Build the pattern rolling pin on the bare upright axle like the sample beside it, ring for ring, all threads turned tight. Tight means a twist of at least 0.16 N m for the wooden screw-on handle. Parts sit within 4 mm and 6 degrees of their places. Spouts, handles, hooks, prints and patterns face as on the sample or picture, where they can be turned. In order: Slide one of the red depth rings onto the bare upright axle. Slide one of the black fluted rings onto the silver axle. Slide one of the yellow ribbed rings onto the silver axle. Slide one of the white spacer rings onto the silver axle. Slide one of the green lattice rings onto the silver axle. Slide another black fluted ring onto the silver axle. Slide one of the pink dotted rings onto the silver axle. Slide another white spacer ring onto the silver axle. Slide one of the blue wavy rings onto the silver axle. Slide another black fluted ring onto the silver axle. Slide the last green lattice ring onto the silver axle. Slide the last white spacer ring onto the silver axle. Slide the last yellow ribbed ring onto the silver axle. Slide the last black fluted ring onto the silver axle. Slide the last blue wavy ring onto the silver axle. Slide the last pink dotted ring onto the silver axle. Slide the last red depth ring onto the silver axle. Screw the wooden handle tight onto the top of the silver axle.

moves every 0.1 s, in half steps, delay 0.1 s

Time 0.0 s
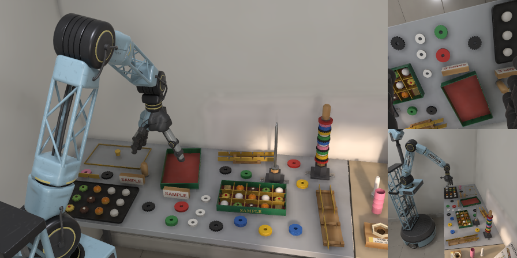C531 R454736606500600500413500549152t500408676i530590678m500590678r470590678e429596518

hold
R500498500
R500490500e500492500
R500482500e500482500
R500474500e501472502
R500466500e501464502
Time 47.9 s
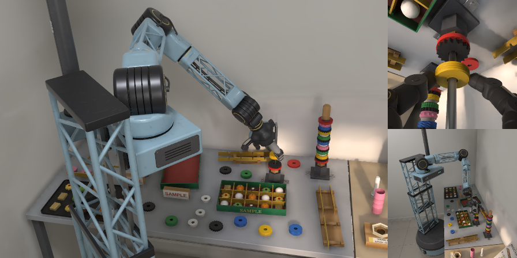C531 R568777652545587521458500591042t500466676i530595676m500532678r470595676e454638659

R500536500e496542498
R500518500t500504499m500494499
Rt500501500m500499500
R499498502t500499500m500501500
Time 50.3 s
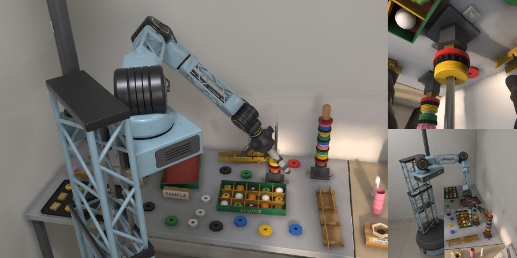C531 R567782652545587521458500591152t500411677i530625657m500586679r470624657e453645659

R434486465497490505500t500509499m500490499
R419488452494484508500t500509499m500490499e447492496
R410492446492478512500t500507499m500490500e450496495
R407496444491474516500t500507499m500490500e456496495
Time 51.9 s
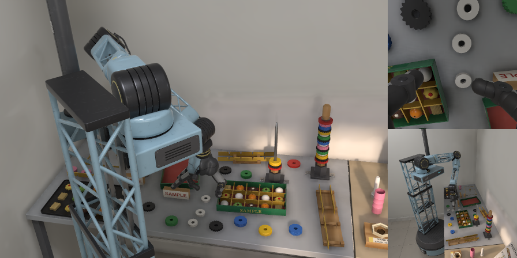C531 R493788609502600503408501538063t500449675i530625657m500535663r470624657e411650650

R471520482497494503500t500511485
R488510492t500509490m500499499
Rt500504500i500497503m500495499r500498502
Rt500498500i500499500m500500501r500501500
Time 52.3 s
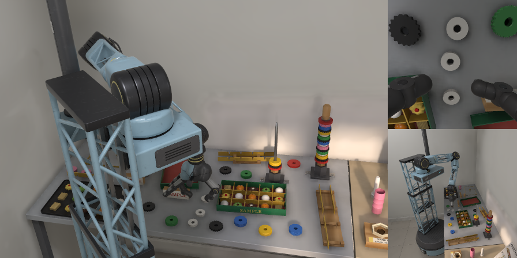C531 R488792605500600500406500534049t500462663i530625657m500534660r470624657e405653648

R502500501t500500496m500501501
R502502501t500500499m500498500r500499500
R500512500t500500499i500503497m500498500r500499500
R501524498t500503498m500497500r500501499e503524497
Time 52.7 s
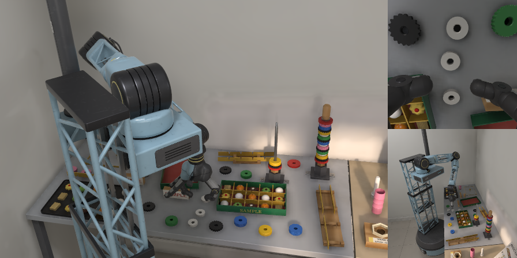C531 R488792605500600500406500534046t500463660i530619662m500532660r470622659e406653648

R503544497499500502500t500505497m500498500e510542498
R505560498501500503500e519556498
R503564497501500503500e521556497
R501558498t500502499e529534504
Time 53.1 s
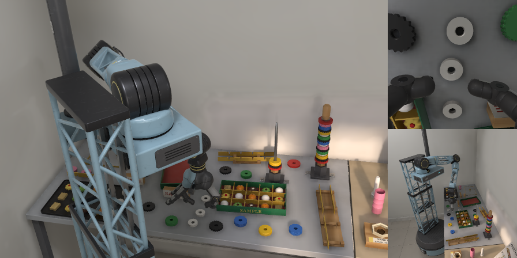C531 R488803605499600500406499534040t500466658i530620661m500530660r470622660e408661648

R500542500r500504497e534512511
R500526500t500501500e530500512
R500510500r500502498e517498506
hold
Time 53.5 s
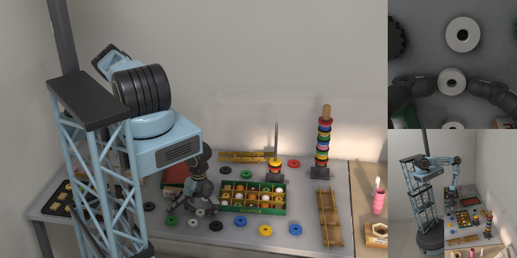C531 R488811605498600500406498534039t500468658i530620661m500530660r470624657e414666649

hold
Rt500502500m500498500
Rt500505500m500495500
Rt500505500m500495500
Rt500504500m500495500
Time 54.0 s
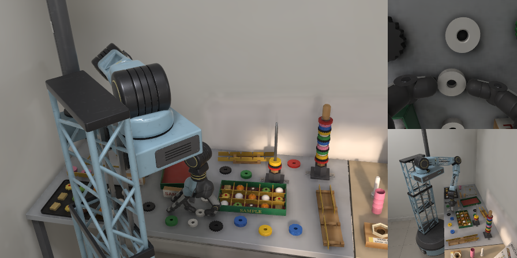C531 R488811605498600500406498534035t500469658i530620661m500528660r470625657e415665649

Rt500499499m500499499
Rt500500499i500503497m500496498r500497503
Rt500501498i500500499m500495497r500493506
Rt500503499i500498501m500495498r500493506
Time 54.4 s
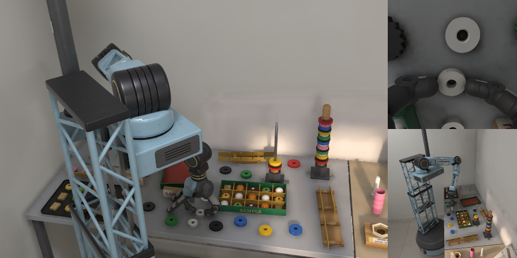C531 R488811605498600500406498534031t500471658i530619662m500525660r470624658e415665649

Ri500499501m500496499r500494505
Ri500501500r500494504
Rr500495504
Rt500503499r500495503
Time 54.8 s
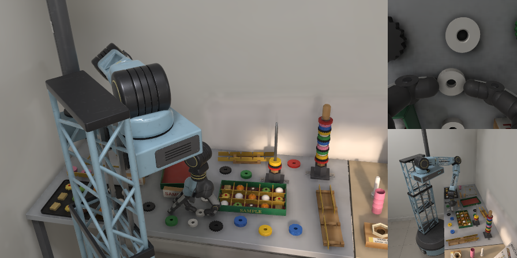C531 R488811605498600500406498534030t500471657i530615665m500524659r470615665e415665649

Ri500497502m500496499r500495503
hold
R500492500i500495503r500496502
R503482499
R504466502t500504499i500496502m500495499r500497502
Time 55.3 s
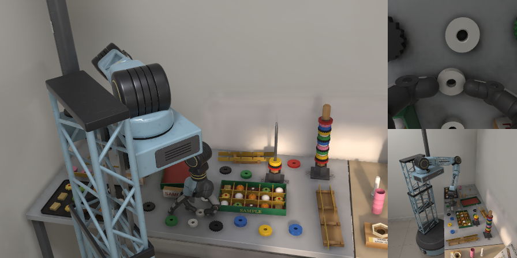C531 R488810605498600500406498534029t500471657i530612667m500524659r470610668e415665650

R505454503i500494504r500497502
R505458503t500505499i500492505m500493498r500495503e497466505
R505470503t500505498i500492505m500492497r500493504e497478503
R504484502t500506498i500493504r500492504
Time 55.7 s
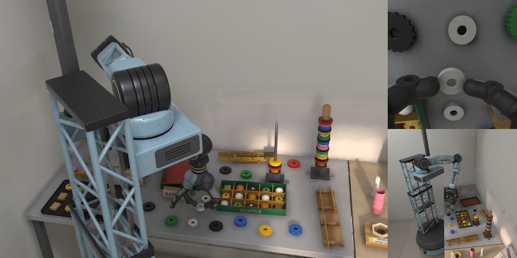C531 R489802605498600500406498534029t500472658i530606671m500524660r470606670e415658651

Ri500495503r500493504
hold
Ri500497501r500496502
R500498500
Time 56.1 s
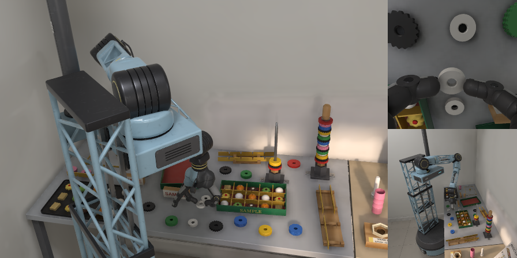C531 R490800605498600500406498534028t500472658i530599675m500524660r470598675e415656651

R504490502
R508476506i500498501m500491496
R518454513
R531434519e515442511
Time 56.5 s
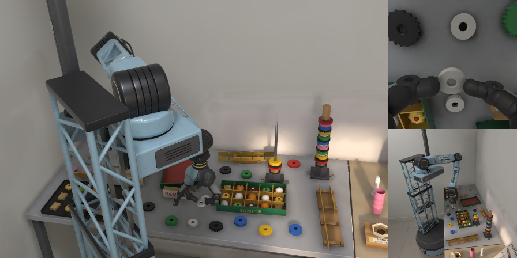C531 R490797606498600500406498534028t500472658i530597675m500524660r470595676e416654652

R543424526e523432513
R552420535498502499500e535424514
R562424542e542420513
R568428544e546428510
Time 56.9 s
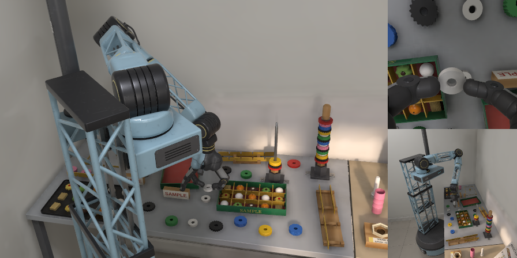C531 R499781612499600500406499535028t500472658i530595676m500524660r470595676e421639654

R570434545501502498500e548436506
R571436546e544438505
R572438549498502499500e543446502
R573440551498502499500e539454500
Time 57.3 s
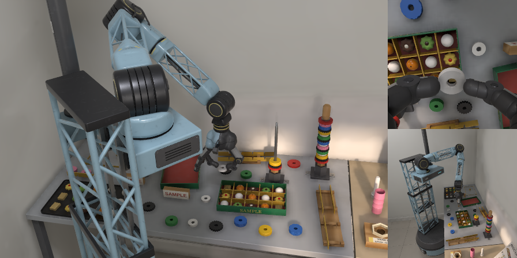C531 R514766622499600500407499536028t500472658i530595676m500524660r470595676e431624656

R573442551501504498500e538460500
R574442549e538466500
R573442551500502500500e540470499
R573444551e540476499
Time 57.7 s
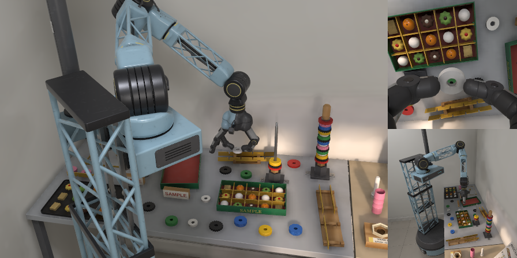C531 R530753633500600500407500537028t500472658i530595676m500524660r470595676e440615656

R575442552500502500500e533480500
R575442552501502498500
R575448552
R578454551
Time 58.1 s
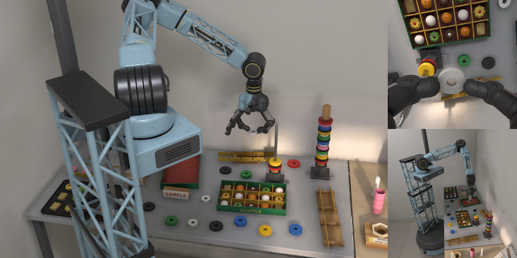C531 R546741645500600500408500539028t500472658i530595676m500524660r470595676e449611656

R574464549500502500500
R566476543e543512502
R548486531
R529494518
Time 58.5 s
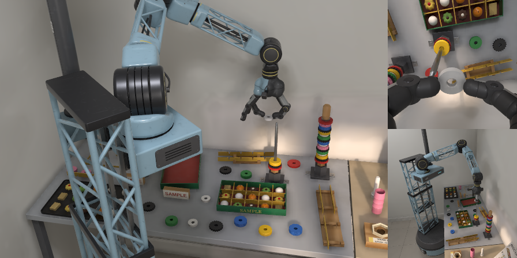C531 R562733655500600499408500539028t500472658i530595676m500524660r470595676e460611656

R514498508
hold
hold
hold
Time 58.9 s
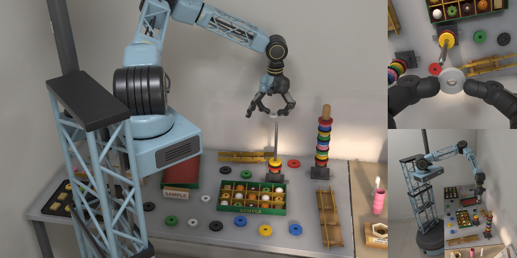C531 R566732658500600499408500539028t500472658i530595676m500524660r470595676e463612656

R505504489503500499500
R511510481
R513518477504500500500
R510524478505500503500
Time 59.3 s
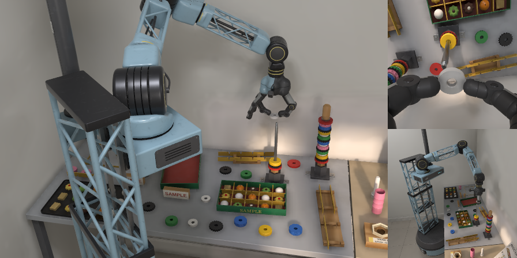C531 R568733656500600501408500539028t500472658i530595676m500524660r470595676e464612656

R507526485
R503526493502500501500
R500526500
R499526502
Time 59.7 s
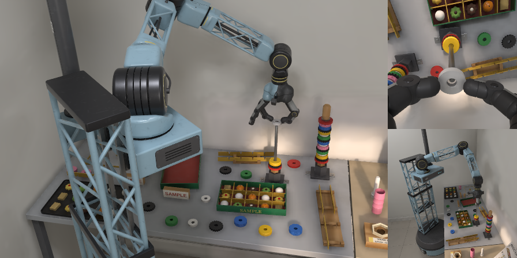C531 R569739653499600503408498539028t500472658i530595676m500524660r470595676e469613656

R501530498505500498500
R499536497511500494500e501514503
R497540497522500490500
R497540497530498487500
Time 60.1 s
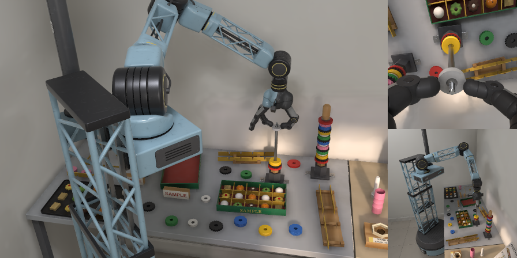C531 R569746653501600507408498539028t500472658i530595676m500524660r470595676e470616656

R500538496533500486500
R498540495533500485500
R497540497535500485500
R500542496533500486500e517550506
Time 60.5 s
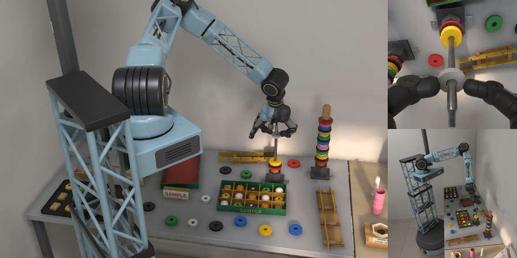C531 R569754653510595530408498539028t500472658i530595676m500524660r470595676e474617656

R503550495525500489500
R499560497514500493500
R500566500506500496500
R500572500
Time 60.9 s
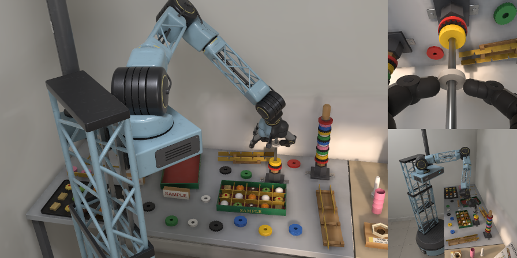C531 R569765653517587546408498538028t500472658i530595676m500524660r470595676e478628657

R500570500e508562502
R500562500
R498544499
R498526499t500504498m500493497
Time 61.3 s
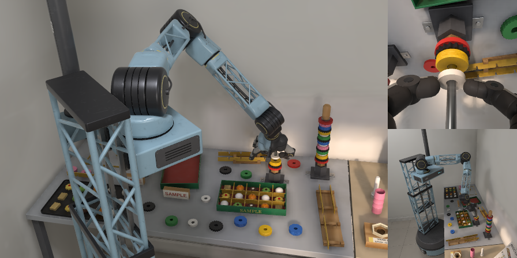C531 R569780653518587546408498538028t500472658i530595676m500524660r470595676e480641657

R500510500t500501499m500498499
R500500500t500499500m500501500
R500498500
Rt500499500m500502500
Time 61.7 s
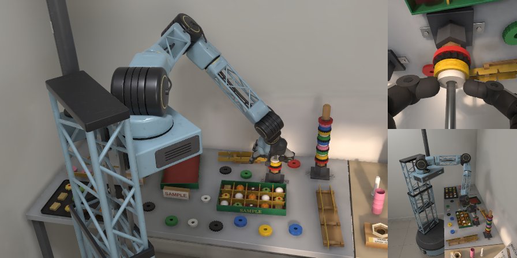C531 R569783653518587546408498538029t500472658i530595676m500524660r470595676e481644657

Rt500498500
R500498500t500496500i500512494m500505500r500512494
Rt500495500i500518490m500506500r500517491
Ri500519489r500517490
Ri500515490r500516489
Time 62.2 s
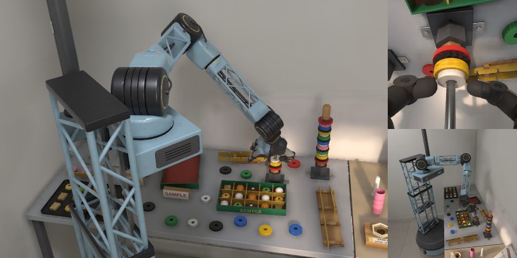C531 R569783653518587546408498538038t500468658i530608670m500530660r470608670e481643657

R501498498t500499500i500511491r500514490
R498494495i500507494r500510492
R495488487i500505496r500505495
R490478478501500498500i500503497r500502498
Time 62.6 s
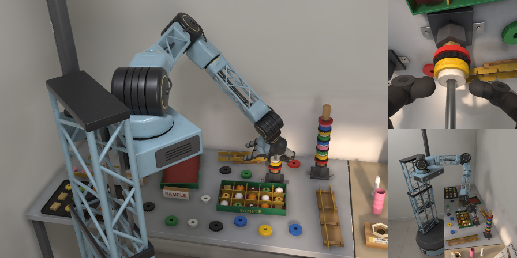C531 R568782652518587546408498538041t500467658i530618662m500531660r470622659e480643657

R487472470499502497500i500505496r500505496
R488476474i500504497r500505496e486490502
R490484482
hold
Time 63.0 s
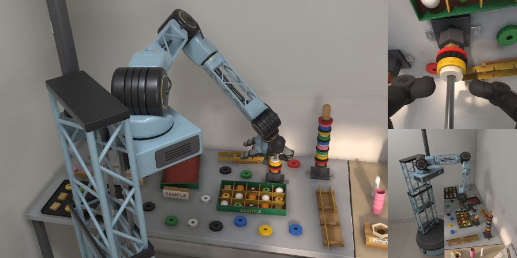C531 R566777646519587546408500539042t500467658i530624657m500531660r470625657e478640657

R499498497
R501500498
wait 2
Rt500494508m500507507
Rt500476518m500525516
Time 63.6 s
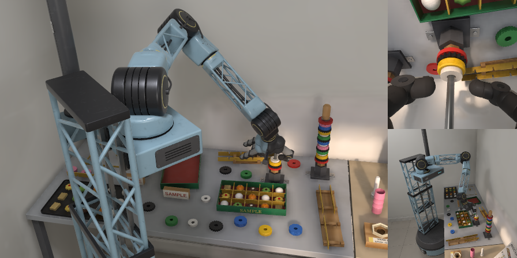C531 R566776646519587546408500539042t500467658i530623658m500531660r470623658e478639657

Rt500454519m500545518
Rt500452511m500549510
Rt500466503
Rt500483499m500516499
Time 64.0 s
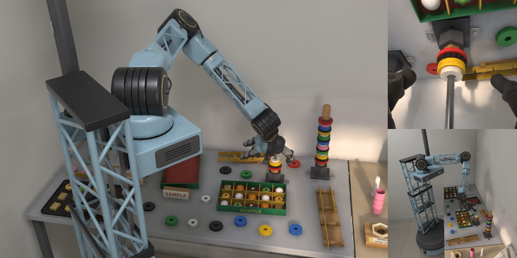C531 R566776646519587546408500539123t500428678i530623658m500574680r470623658e478639657

Rt500490498m500505499
hold
R498498499t500499499m500498500
R493494492t500505499m500495500
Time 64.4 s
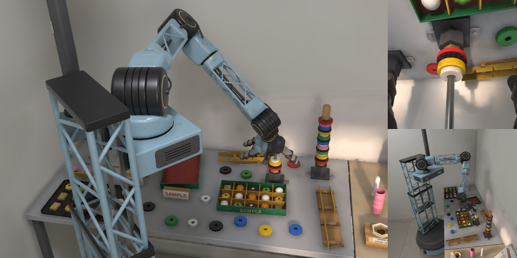C531 R566776646519587546408500539152t500408676i530623658m500590678r470623658e478639657

R483492485t500508500m500492500
R460488482497500501500t500510500m500490500
R439486485492498503500t500510500m500490500
R420490501481496507500t500509499m500490499e429464507
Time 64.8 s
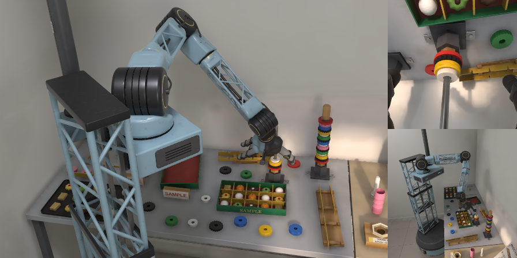C531 R561775643519587545408500539142t500416676i530623658m500581678r470623658e475637658

R412502519473494510500t500507499m500490499
R419514538468494512500t500506500m500489500
R433526551466494513500t500506500m500489500e457458498
R458536558468492512500t500507500m500489501e483478499
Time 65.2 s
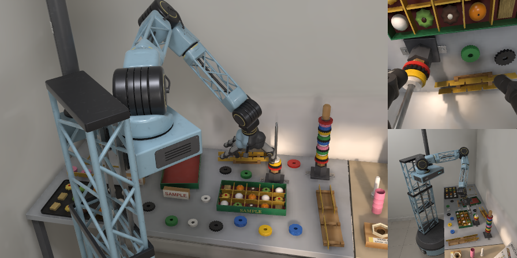C531 R543775646512595530407500536120t500426676i530623658m500569678r470623658e460629659

R474544561471492511500t500508500m500489500e504500500
R493548558472494509500t500508500m500489500e517522501
R511550553475496506500t500508500m500489500e516546503
R517542541482498505500t500509500m500489500e516554503
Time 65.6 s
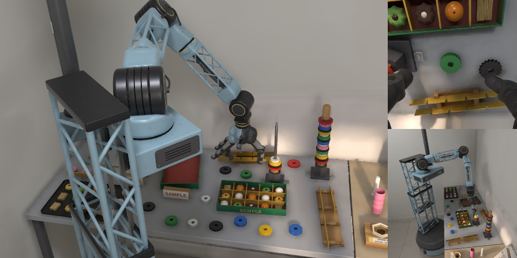C531 R537785658503600509405500531099t500433676i530623658m500555678r470623658e459628659

R514530522491498505500t500509500m500495500e513540501
R509516509497500503500t500509500m500495500e511522501
R505506503t500509500m500495500
Rt500509500m500496500
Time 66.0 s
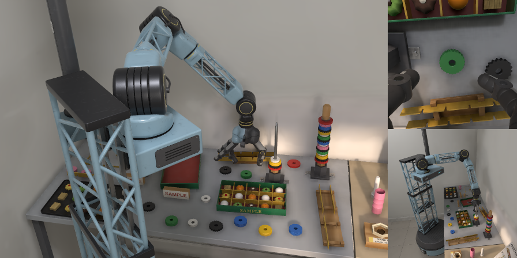C531 R540791664500600500404500529080t500443676i530623658m500546678r470623658e461637659

Rt500509500
R498498499t500500499m500497499r500501499
Rt500503499i500499500m500492499r500499500
Ri500501498m500499500r500501499
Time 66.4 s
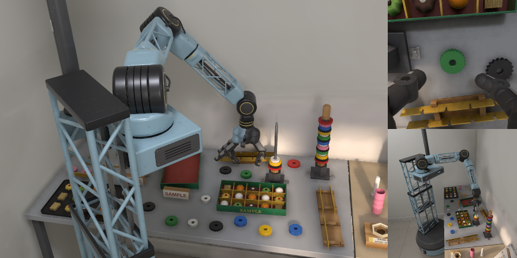C531 R540792664500600500405500530068t500451676i530623658m500542678r470623658e462637659

Rt500505500m500502501
R500498500t500502500m500501500
Rt500503500i500503497m500502500r500505496
hold
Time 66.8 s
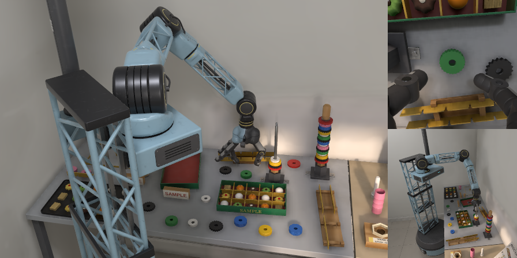C531 R540792664500600500404500530064t500454676i530619662m500541678r470622660e462637659

Ri500503497r500502498
R500502500i500507494m500499500
R498510499
R498522499t500504500i500505495m500494499r500498502
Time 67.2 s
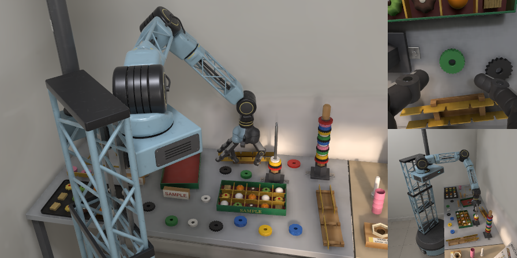C531 R540792664500600500404500530063t500455676i530618663m500541678r470625657e462637659

R500538500t500502500i500503497m500499500r500500499
R500550500t500501500m500499500r500500499
R500552500t500502500i500505496m500502500r500501499
R500544500i500504496m500498500
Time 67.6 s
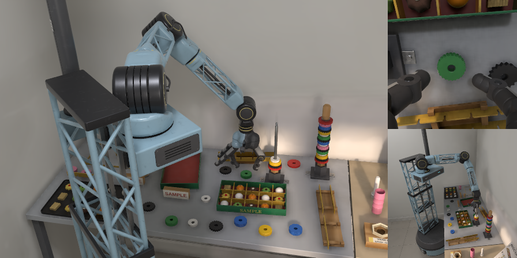C531 R539799664500600500404500530058t500457676i530621660m500538678r470623658e463643659

R498530499t500505500i500503497m500496500
R500518500t500505500
Rt500505500m500496500
Rt500505500m500496500
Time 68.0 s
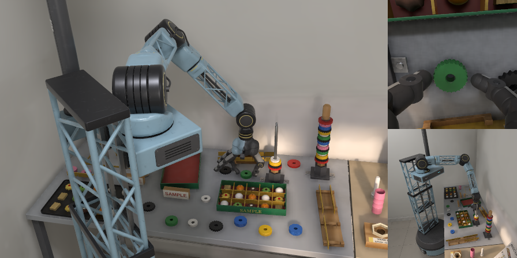C531 R539807664500600500404500530052t500460676i530624657m500536678r470625657e465649658

Rt500505500m500496500
Rt500505500m500496500
Rt500501500m500498500
Rt500504499i500496503m500493498r500496504
Rt500506498i500493506m500488497r500493506
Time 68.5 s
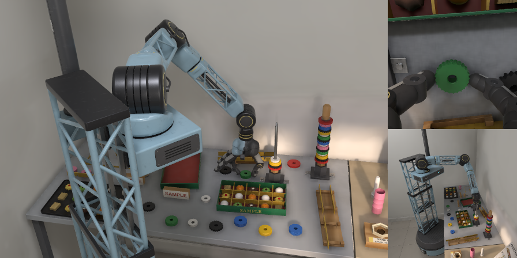C531 R539807664500600500405500530046t500464676i530624657m500533678r470625657e465649658

Rt500507498i500492506r500493506
Rt500508498i500492506m500488497r500492506
R503500499i500492506r500492506
Ri500492505r500492506
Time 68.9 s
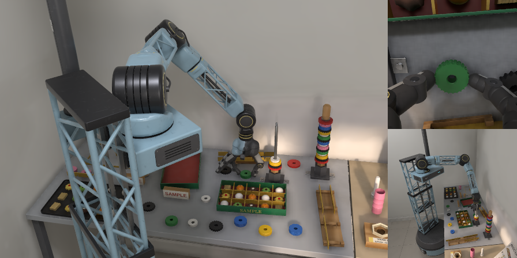C531 R539807664500600500404500530044t500465676i530616664m500532678r470617663e465649658

R500500500i500492505r500492505
Ri500492505r500492505
Ri500492505r500493504
R501494498i500492505r500492504
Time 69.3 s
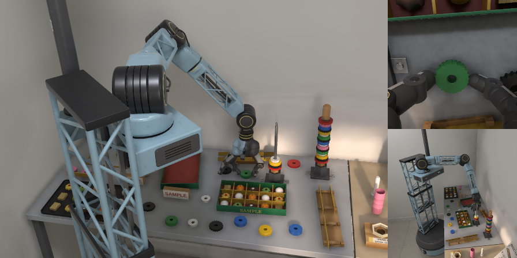C531 R539807664500600500404500530044t500465676i530607670m500532678r470607670e465649658

R501486498i500491504
R500472500i500493503r500494503
R501458503i500495502r500494503
R500456504500502500500e481468502
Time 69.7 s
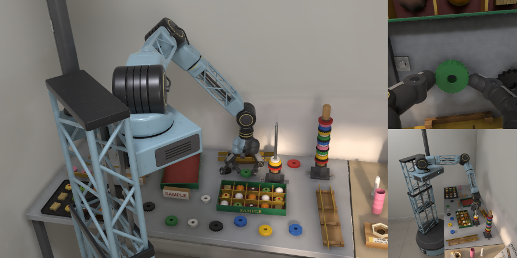C531 R540804664500600500404500530044t500465676i530596675m500532678r470599674e465646659

R499466502
R499480502
hold
hold
